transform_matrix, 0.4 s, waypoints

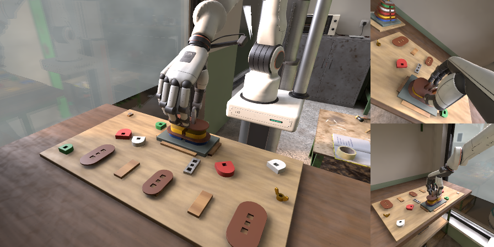R 551 -93 98, 1 0 -100, 100 -3 1, 42, tips 20 34 176, 30 95 178, 6 100 177, -18 92 173, -40 96 155. Base. Camera 1054 184 380, -77 -44 -47, -51 86 1
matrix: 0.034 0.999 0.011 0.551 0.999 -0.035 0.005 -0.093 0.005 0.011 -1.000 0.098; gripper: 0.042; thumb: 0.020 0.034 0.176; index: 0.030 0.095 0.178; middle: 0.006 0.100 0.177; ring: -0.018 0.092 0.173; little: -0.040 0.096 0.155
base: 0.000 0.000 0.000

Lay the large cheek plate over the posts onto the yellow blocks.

matrix: 0.036 0.999 0.015 0.551 0.999 -0.036 0.004 -0.093 0.005 0.014 -1.000 0.082; gripper: 0.027; thumb: 0.022 0.046 0.174; index: 0.029 0.087 0.176; middle: 0.006 0.097 0.177; little: -0.040 0.095 0.155
